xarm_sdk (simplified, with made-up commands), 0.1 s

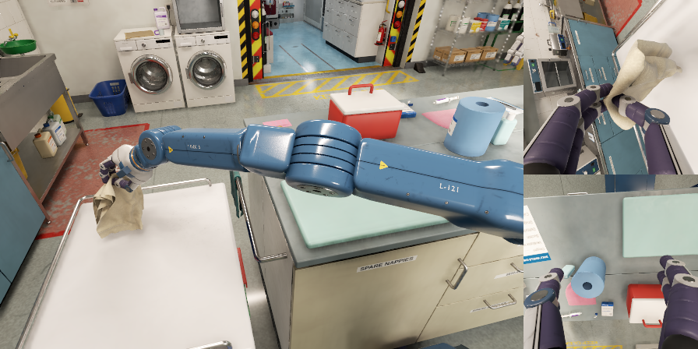R 547 -225 422, 0 0 -100, 0 100 0, 126, tips 0 -75 146, 12 74 147, -12 74 147. L 513 923 245, 48 67 -57, -33 -47 -82, 0, tips 0 9 145, 12 -4 147, -12 -4 148. Camera -136 678 676, 79 -15 -59, -21 -98 -3
right.set_servo_cartesian([546.6, -224.9, 422.1, -180.0, -0.2, 180.0])
right.set_gripper_position(850)
right.move_thumb(0.0, -74.9, 145.6)
right.move_index(11.5, 73.6, 146.7)
right.move_middle(-11.5, 73.6, 146.7)
left.set_servo_cartesian([513.0, 923.0, 244.5, -124.8, -0.5, -35.4])
left.set_gripper_position(0)
left.move_thumb(0.0, 8.5, 145.3)
left.move_index(11.5, -4.4, 146.8)
left.move_middle(-11.5, -3.6, 147.6)

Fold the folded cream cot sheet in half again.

right.set_servo_cartesian([546.5, -224.8, 422.2, -180.0, -0.1, 180.0])
left.set_servo_cartesian([497.0, 901.6, 220.8, -133.8, 0.4, -35.0])
left.set_gripper_position(2)
left.move_thumb(0.0, -16.9, 131.0)
left.move_index(11.5, 15.1, 136.2)
left.move_middle(-11.5, 18.8, 135.6)
